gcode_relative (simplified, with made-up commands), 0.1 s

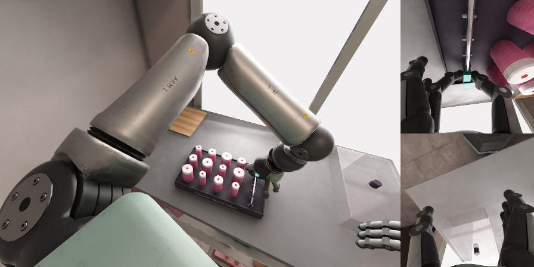R 453 -254 148, 0 0 -100, 0 100 0, 126, tips 0 -75 145, 23 74 147, 0 74 147, -23 74 147. L 501 98 64, 24 24 -94, -28 94 17, 10, tips 0 14 145, 23 -78 145, 0 -14 146, -23 -78 145. Base. Head 40 44. Camera 117 52 589, 55 47 -69, 65 -76 0

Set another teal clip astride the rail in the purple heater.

T2 G91 G1 X0.0 Y0.0 Z0.0 A0.0 B0.0 C0.0 S10.3
T2 M100 (thumb) 0.0 1.1 0.4
